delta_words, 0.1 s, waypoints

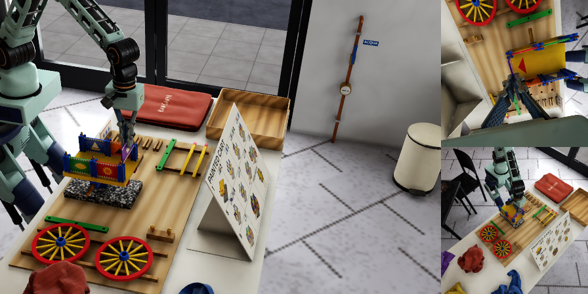R -219 844 1225, 0 100 0, -98 0 19, 3. Base. Camera 1070, 4 57 82, 100 -7 0

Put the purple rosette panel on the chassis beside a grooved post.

R down 43 tipaway 0 close 3 B500500500
